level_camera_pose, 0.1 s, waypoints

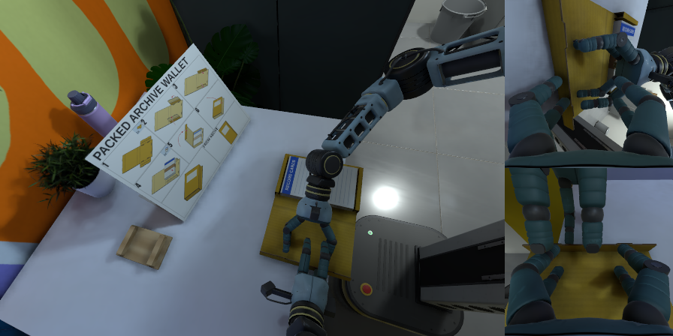R 57 614 98, -24 52 -82, -96 0 28, 80, tips 19 -48 132, 19 48 131, -19 48 131, -19 -48 132. L 65 585 70, 22 64 73, 18 -77 62, 72, tips 19 43 131, 19 -45 131, -19 -38 131, -19 47 131. Base. Camera 644, -11 87 48, 99 13 0
R514654274476552418404500528080t500500500i500500500m500500500r500500500 L516646267522564573518423562072t500500500i500500500m500500500r500500500 B500500500

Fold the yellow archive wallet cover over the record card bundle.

R515656274476553419404500529079m500503500r500500501 L519646263522564574518423561070i500502500m500495500r500497500 B501500500
